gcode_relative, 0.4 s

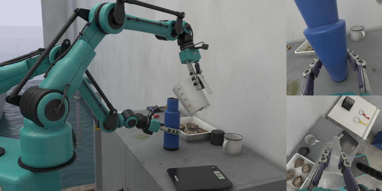R 618 -506 344, -19 -42 -89, -91 41 1, 18. L 684 -370 99, 76 -55 -35, -58 -81 0, 72. Camera -605 -776 590, 89 39 -23, 40 -91 2

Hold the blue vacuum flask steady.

T1 G91 G1 X4.0 Y5.2 Z-1.9 A-2.7 B1.3 C0.0 S0.0
T2 G91 G1 X0.1 Y0.1 Z0.0 A0.0 B0.0 C0.0 S63.5
